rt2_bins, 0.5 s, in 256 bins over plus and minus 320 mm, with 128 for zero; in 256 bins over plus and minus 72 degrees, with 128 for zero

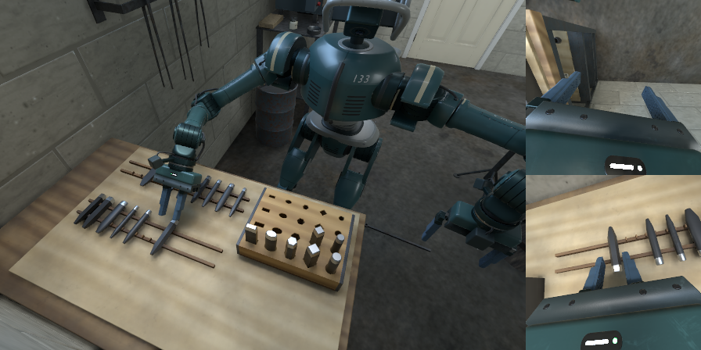R 647 -219 80, 69 14 -71, 20 -98 0, 32. L 379 420 114, 0 0 -100, 0 100 0, 110. Base. Camera 852 190 664, -58 -35 -74, -53 85 1

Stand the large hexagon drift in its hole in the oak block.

0 131 128 114 128 127 127 182 128 128 128 128 128 128 0 128 128 128
